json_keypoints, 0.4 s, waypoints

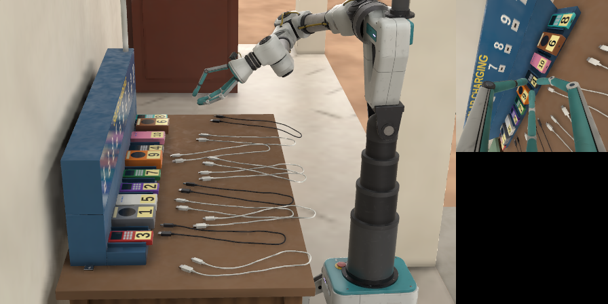R 588 -168 204, 82 2 -57, -57 13 -81, 24, tips 0 -18 200, 16 9 200, -16 9 200. Base. Camera 671 2198 1052, -7 -91 -40, -100 7 0
{"arm": {"points": [489.1, -169.8, 272.3, 600.2, -170.4, 221.9, 575.3, -164.6, 186.2], "thumb": [0.0, -18.3, 199.5], "index": [16.0, 9.4, 199.5], "middle": [-16.0, 9.0, 199.5]}, "base": [0.0, 0.0, 0.000]}

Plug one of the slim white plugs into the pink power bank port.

{"arm": {"points": [524.4, -179.0, 116.8, 631.1, -157.6, 61.7, 604.9, -162.6, 26.6], "thumb": [0.0, -18.6, 199.4], "index": [16.0, 9.3, 199.9], "middle": [-15.9, 9.0, 199.9]}}
